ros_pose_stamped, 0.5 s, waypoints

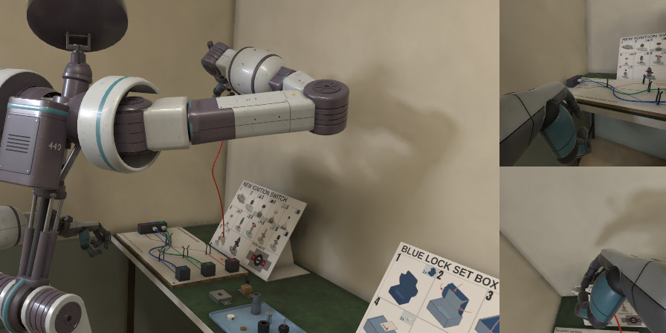R 630 -144 1389, 43 61 -67, 75 -65 -11, 1, tips 25 42 134, 28 71 136, 9 56 78. L 467 249 810, 27 -50 -82, -96 -10 -26, 10, tips 24 -37 134, 26 -79 136, 9 -54 93. Base. Camera -975 -981 1481, 90 41 -17, 42 -91 6
right_pose: {position: {x: 0.6302, y: -0.1443, z: 1.3886}, orientation: {x: -0.839, y: -0.358, z: -0.349, w: 0.214}}
right_gripper: {position: 0.0008}
right_thumb: {thumb_x: 0.0253, thumb_y: 0.0424, thumb_z: 0.1339}
right_index: {index_x: 0.0278, index_y: 0.0708, index_z: 0.1364}
right_middle: {middle_x: 0.0087, middle_y: 0.0563, middle_z: 0.0781}
left_pose: {position: {x: 0.4667, y: 0.2490, z: 0.8096}, orientation: {x: 0.684, y: -0.665, z: 0.285, w: 0.090}}
left_gripper: {position: 0.0097}
left_thumb: {thumb_x: 0.0241, thumb_y: -0.0367, thumb_z: 0.1337}
left_index: {index_x: 0.0263, index_y: -0.0794, index_z: 0.1355}
left_middle: {middle_x: 0.0086, middle_y: -0.0543, middle_z: 0.0931}
base: {forward: 0.0000, left: 0.0000, turn_left: 0.000}

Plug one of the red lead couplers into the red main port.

right_pose: {position: {x: 0.6246, y: -0.1653, z: 1.3473}, orientation: {x: -0.839, y: -0.358, z: -0.350, w: 0.214}}
right_gripper: {position: 0.0000}
right_thumb: {thumb_x: 0.0264, thumb_y: 0.0503, thumb_z: 0.1301}
right_index: {index_x: 0.0289, index_y: 0.0628, index_z: 0.1323}
right_middle: {middle_x: 0.0087, middle_y: 0.0564, middle_z: 0.0780}
left_pose: {position: {x: 0.4668, y: 0.2485, z: 0.8104}, orientation: {x: 0.684, y: -0.665, z: 0.285, w: 0.089}}
left_thumb: {thumb_x: 0.0235, thumb_y: -0.0368, thumb_z: 0.1332}
left_index: {index_x: 0.0258, index_y: -0.0791, index_z: 0.1354}
left_middle: {middle_x: 0.0085, middle_y: -0.0543, middle_z: 0.0928}
